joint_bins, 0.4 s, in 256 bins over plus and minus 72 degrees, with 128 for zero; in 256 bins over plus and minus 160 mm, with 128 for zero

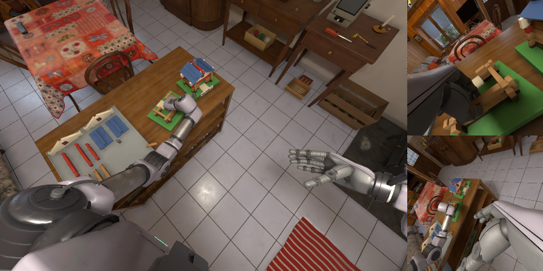R joints -35 128 120 12 36 167, 399 -174 427, -50 80 -33, 77 24 -59, 96, tips 15 -12 123, 26 105 124, 5 106 125, -16 106 122, -40 102 103. L joints 22 3 63 -42 -83 90, 532 419 74, 1 12 -99, -7 -99 -12, 13, tips 14 -32 124, 22 -60 126, 5 -59 125, -12 -42 56, -28 -39 51. Torso joints 770. Base. Head 30 69. Camera 209 28 837, 32 18 -93, 50 -87 0

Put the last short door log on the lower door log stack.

128 128 128 128 128 128 255 128 128 128 128 128 128 128 128 128 128 128 128 128 128 128 128 128 129 128 128 128 61 128 130 128 128 123 128 128 123 128 128 128 132 128 129 132 128 128 128 128 128 128
